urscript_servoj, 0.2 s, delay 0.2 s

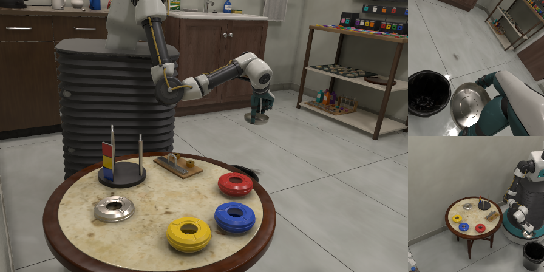R joints 22 22 110 51 -87 -42, 500 -238 590, 1 1 -100, 57 82 1, 91, tips 15 -5 124, 24 102 125, 6 101 126, -10 43 56, -22 42 51. Torso joints 138. Base. Camera 8 -1468 1030, 21 90 -38, 98 -20 6
servoj([0.3840, 0.3927, 1.9196, 0.8933, -1.5176, -0.7254])
rq_move(13)
set_thumb([0.015, -0.005, 0.124])
set_index([0.024, 0.102, 0.125])
set_middle([0.006, 0.101, 0.126])
set_ring([-0.010, 0.043, 0.056])
set_little([-0.022, 0.042, 0.051])
set_torso([0.138])
set_base([0.000, 0.000, 0.0000])

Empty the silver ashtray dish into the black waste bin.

servoj([0.2853, 0.1983, 1.8981, 0.6956, -1.4154, -0.7216])
rq_move(54)
set_thumb([0.017, 0.018, 0.126])
set_index([0.021, 0.087, 0.128])
set_middle([0.006, 0.091, 0.126])
set_little([-0.021, 0.041, 0.052])
set_base([0.000, 0.000, 0.0001])
